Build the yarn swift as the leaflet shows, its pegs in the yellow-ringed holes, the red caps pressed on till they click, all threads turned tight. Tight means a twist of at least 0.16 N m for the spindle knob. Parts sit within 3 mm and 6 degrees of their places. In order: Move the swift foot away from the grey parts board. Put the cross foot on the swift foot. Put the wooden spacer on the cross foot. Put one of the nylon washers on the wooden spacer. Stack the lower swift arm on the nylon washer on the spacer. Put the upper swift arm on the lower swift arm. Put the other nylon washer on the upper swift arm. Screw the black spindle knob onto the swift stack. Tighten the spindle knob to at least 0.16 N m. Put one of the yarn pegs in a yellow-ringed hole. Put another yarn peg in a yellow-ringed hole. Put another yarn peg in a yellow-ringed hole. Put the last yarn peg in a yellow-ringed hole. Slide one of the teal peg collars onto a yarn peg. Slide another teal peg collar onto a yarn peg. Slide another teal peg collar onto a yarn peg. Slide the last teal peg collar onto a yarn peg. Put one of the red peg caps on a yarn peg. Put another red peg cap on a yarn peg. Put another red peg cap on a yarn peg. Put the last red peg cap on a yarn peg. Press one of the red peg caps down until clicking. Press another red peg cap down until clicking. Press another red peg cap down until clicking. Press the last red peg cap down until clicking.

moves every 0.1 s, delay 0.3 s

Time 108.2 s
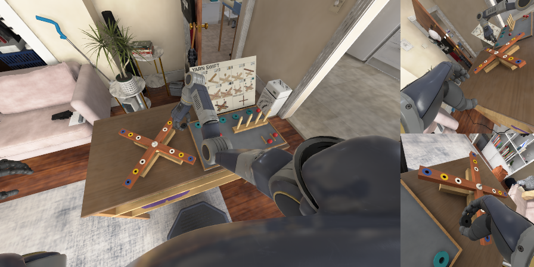C556 R478639356508599506424510436025t516526625i524565625m506567625r490543556l478542551e516610306 L361606277521591535452541422056t515489625i521418626m504418625r487417622l473416609e390595194 E481556

R469491478499474501500e486474513
R469491478500474500500e479471509
R469490479500474500500
R470491479500474501500
R472494480500476501500
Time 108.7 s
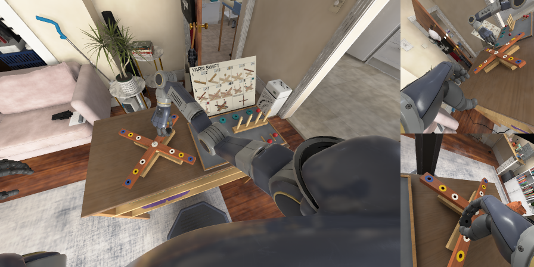C556 R460634344504599509466510407025t516526625i524565625m506567625r490543556l478542551e513601313 L361606277521591535452541422056t515489625i521418626m504418625r487417622l473416609e390595194 E481556

R475497482500479500500
R484504488500486500500
R494511494500493501500
R500509498
hold
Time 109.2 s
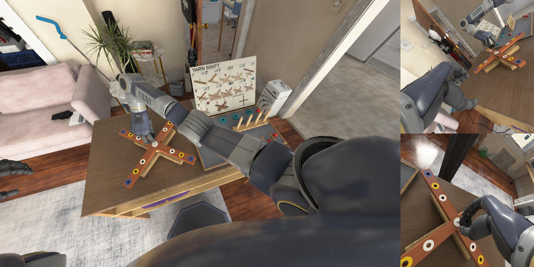C556 R443630334500599510512510401025t516526625i524565625m506567625r490543556l478542551e497584311 L362606278521591535452541422056t515489625i521418626m504418625r487417622l473416609e391595194 E481556

hold
hold
hold
hold
hold
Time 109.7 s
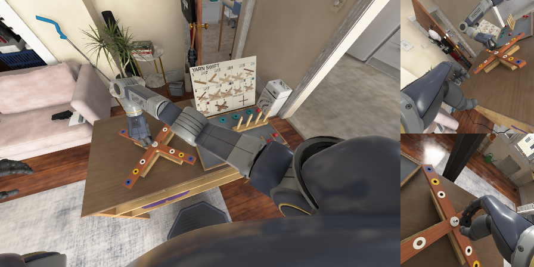C556 R441633333498599510518510402025t516526625i524565625m506567625r490543556l478542551e495581309 L362606278521591535452541422056t515489625i521418626m504418625r487417622l473416609e390595194 E481556

hold
hold
R507504500499500500500
R511507501497500501500
R510510501
R506512500
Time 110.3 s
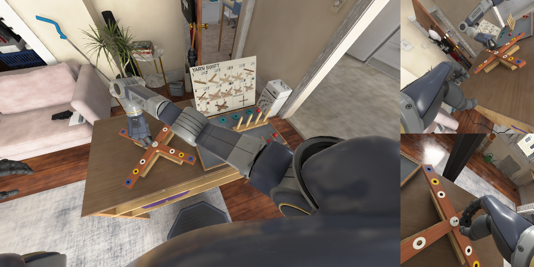C556 R442633333498599510518510402025t516526625i524565625m506567625r490543556l478542551e495581309 L362606278521591535452541422056t515489625i521418626m504418625r487417622l473416609e391595194 E481556

R503511499
R501509498
R501507498
R502506499
R502505500
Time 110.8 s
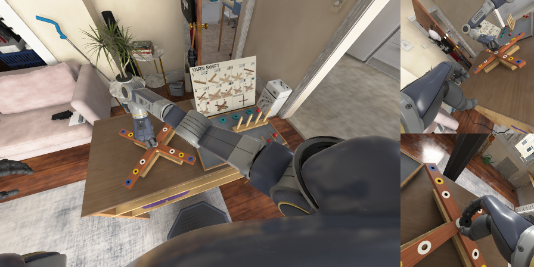C556 R444638333498600507518508402025t516526625i524565625m506567625r490543556l478542551e497585310 L362606278521591535452541422056t515489625i521418626m504418625r487417622l473416609e390595194 E481556

hold
R501500499t503519495i498491498m500490497
hold
hold
hold
R501501499500502500500
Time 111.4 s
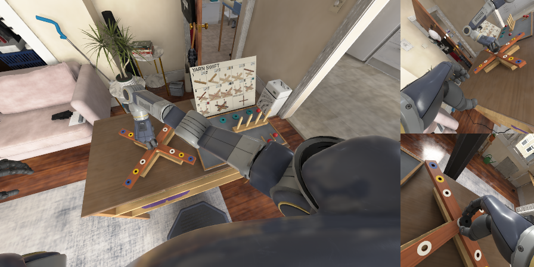C556 R444641333498600507518508402025t516526625i524565625m506567626r490543556l478542551e497585310 L362606278521591535452541422056t515489625i521418626m504418625r487417622l473416609e391595194 E481556

R501501499500513500500
R501501499500527500500
R501502499500541501500
R500502499500551501500
R500502500500556500500
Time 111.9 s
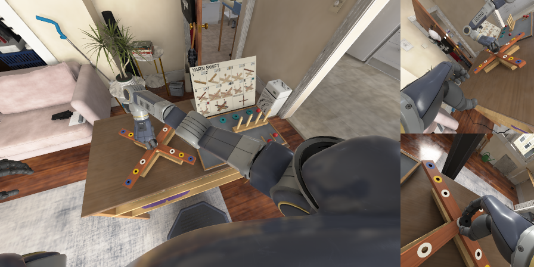C556 R444641333499600508510508401025t517526625i524565626m507567626r490543556l478542551e498587310 L362606278521591535452541422056t515489625i521418626m504418625r487417622l473416609e391595194 E481556

R500502500500558500500
R500501500500559500500
R500501500500559500500
R500502500501559500500t501518495i498490497m499491496
R500502500501559500500
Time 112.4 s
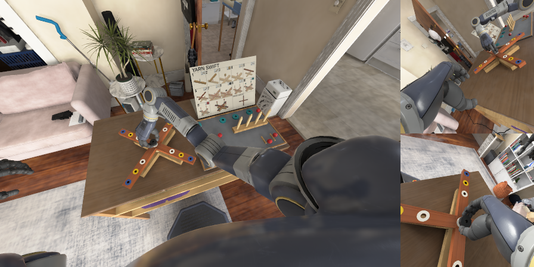C556 R444641333505600506426508434025t517526625i524565626m507567626r490543556l478542551e513611302 L361606278521591535452541422056t515489625i521418626m504418625r487417622l473416609e390595194 E481556

R501501501500559500500
R501501501500559500500
R501501501500559500500
R501501500500559500500
R502501501501559499500
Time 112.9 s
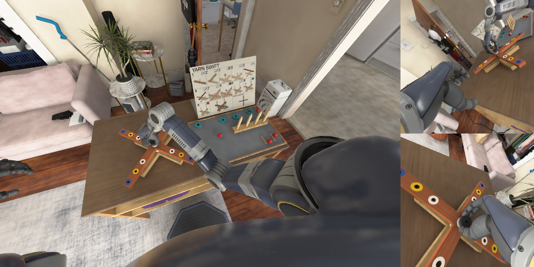C556 R444641333508600498408508538025t516526625i524565626m506567625r490543556l478542551e520625287 L361606278521591535452541422056t515489625i521418626m504418625r487417622l473416609e390595194 E481556

R502501501501559499500
R502501500500559500500
R503501500500558500500
R503501500500549499500t500518495
R502501499500536499500t500515496i499493498m500493497
